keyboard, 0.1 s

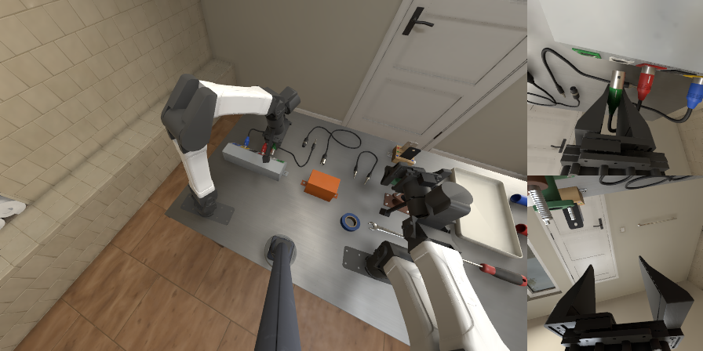R 446 485 311, 26 10 96, -97 4 25, 75. L 46 565 482, 16 93 33, -90 1 43, 18. Camera 630, 0 85 52, 100 0 0

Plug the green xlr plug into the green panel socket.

L> d7 r1 s3 x10
